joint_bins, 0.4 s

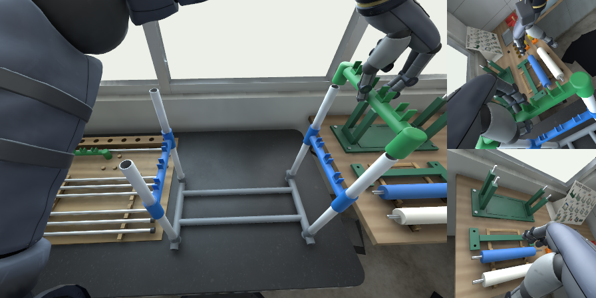R joints 98 97 -67 130 -103 96 -124, 381 -440 343, 0 0 -100, 88 -48 0, 96, tips 15 -12 123, 21 106 124, 4 106 125, -13 107 122, -28 104 102. L joints 119 -4 -86 72 119 -63 -3, 431 -218 433, 1 0 -100, -14 99 0, 14, tips 15 -33 125, 24 -61 126, 6 -62 125, -10 -42 56, -22 -41 52. Torso joints 641. Base. Head 6 49. Camera 128 7 609, 66 6 -75, 10 -100 0

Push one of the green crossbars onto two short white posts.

128 128 128 128 128 128 128 255 128 128 128 128 128 128 128 128 128 128 128 128 128 128 128 127 131 126 135 124 135 135 1 128 128 128 128 128 128 128 128 128 128 128 128 128 128 128 128 128 128 128 128 128
